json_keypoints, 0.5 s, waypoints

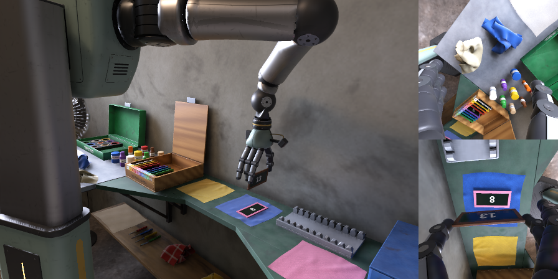R 302 -470 143, 0 -1 -100, -90 43 -1, 104, tips 0 -62 146, 23 78 145, 0 59 148, -23 77 145. L 368 371 303, -1 0 -100, 97 25 -1, 126, tips 0 76 145, 23 -74 147, 0 -74 147, -23 -74 147. Base. Camera -543 -585 454, 92 32 -24, 33 -94 2
{"right": {"points": [301.7, -469.6, 262.8, 357.9, -497.2, 143.2, 246.4, -443.4, 142.4], "thumb": [0.0, -62.2, 145.8], "index": [23.0, 77.8, 144.9], "middle": [0.0, 59.3, 147.7], "ring": [-23.0, 77.5, 144.9]}, "left": {"points": [368.7, 371.3, 423.0, 438.5, 390.0, 302.5, 297.2, 352.9, 303.6], "thumb": [0.0, 75.7, 144.9], "index": [23.0, -74.1, 146.5], "middle": [0.0, -74.1, 146.5], "ring": [-23.0, -74.1, 146.5]}, "base": [0.0, 0.0, 0.000]}

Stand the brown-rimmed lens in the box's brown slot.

{"right": {"points": [340.3, -281.9, 261.5, 390.6, -305.2, 142.0, 292.5, -257.8, 141.1], "thumb": [0.0, -56.6, 146.8], "index": [23.0, 77.5, 145.1], "middle": [0.0, 50.4, 148.7], "ring": [-23.0, 77.6, 144.8]}, "left": {"points": [368.6, 371.5, 423.0, 438.4, 390.2, 302.5, 297.1, 353.1, 303.5]}, "base": [0.1, -0.2, 0.000]}
